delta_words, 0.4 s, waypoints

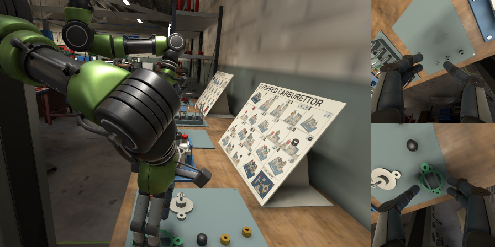R -33 284 315, 0 100 0, -23 0 -97, 54, tips 0 -36 145, 12 35 147, -12 35 146. L -50 186 877, 14 97 19, -56 24 -79, 40, tips 0 29 146, 12 -28 146, -12 -28 146. Base. Camera 331, 2 28 96, 100 -6 0

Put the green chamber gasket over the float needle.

R right 1 down 24 away 1 tipaway 0 open 1t500500500i500500500m500501500 L right 0 open 1t500500500i500500500m500500500 B500500500
